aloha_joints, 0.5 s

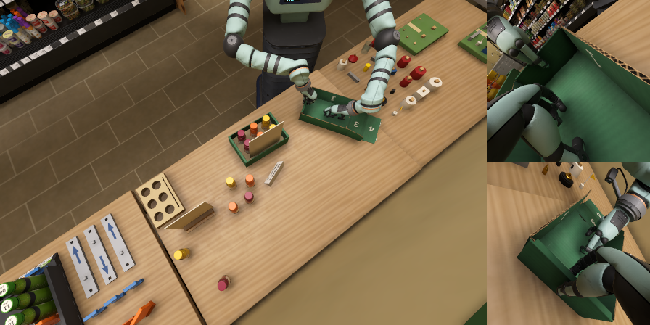R joints 76 31 -69 88 89 -71 26, 494 25 43, -6 -17 -98, 42 89 -18, 0, tips 12 37 105, 14 54 104, 6 37 48. L joints 64 36 -47 54 129 -96 -58, 557 157 1, 1 -1 -100, 28 96 -1, 28, tips 13 -11 91, 13 -67 91, 5 -36 63. Torso joints 220. Base. Camera 1104 -210 956, -32 -6 -95, 0 100 -6
[1.110, 0.620, -0.819, 0.942, 2.246, -1.684, -1.015, 0.35, 0.013, -0.011, 0.091, 0.013, -0.067, 0.091, 0.005, -0.036, 0.063, 1.329, 0.539, -1.212, 1.534, 1.555, -1.246, 0.461, 0.00, 0.012, 0.037, 0.105, 0.014, 0.054, 0.104, 0.006, 0.037, 0.048, 0.220, 0.000, 0.000, 0.000]

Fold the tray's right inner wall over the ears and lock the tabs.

[1.110, 0.605, -0.823, 0.912, 2.242, -1.686, -1.029, 0.42, 0.013, -0.009, 0.091, 0.011, -0.074, 0.094, 0.005, -0.036, 0.063, 1.306, 0.525, -1.218, 1.504, 1.546, -1.225, 0.437, 0.00, 0.015, 0.059, 0.096, 0.015, 0.046, 0.101, 0.005, 0.037, 0.054, 0.218, 0.000, 0.000, 0.000]
